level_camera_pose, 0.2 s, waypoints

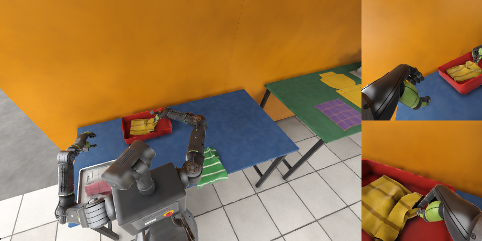R -224 1063 951, -37 93 -8, -22 0 98, 0, tips 13 39 125, 16 52 126, 6 45 63, -10 42 56, -22 42 51. L -572 904 645, 24 85 48, 21 43 -88, 45, tips 15 -17 125, 21 -77 125, 4 -77 125, -12 -77 122, -27 -79 109. Base. Camera 1909, -1 74 67, 100 2 0
R444766488463593492478500598000t500500500i500500500m500500500r500500500l500500500 L357726411524585548521543412045t500500500i500500500m500500500r500500500l500500500 B500500500

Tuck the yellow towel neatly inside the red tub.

R444765489463593492478500598000t502512496i502488496m500499501l501499501 Lm500499500
